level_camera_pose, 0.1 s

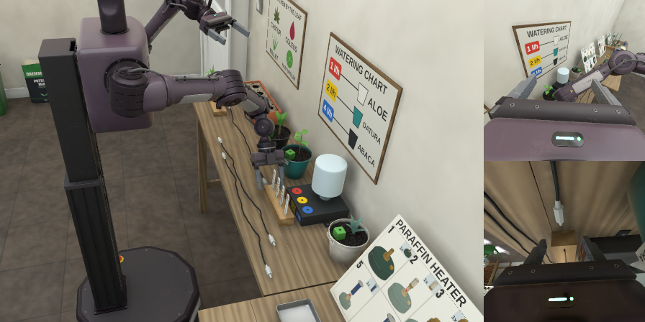R 133 966 1212, 13 85 -52, 97 1 26, 72. L -9 512 1454, 71 26 -65, -67 -2 -74, 110. Base. Camera 1000, 2 58 81, 100 -3 0
R533741553513585448597501526072 L498628614571526435433498426110 B500500500

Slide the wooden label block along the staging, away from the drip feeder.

R533742553514585448597500526072
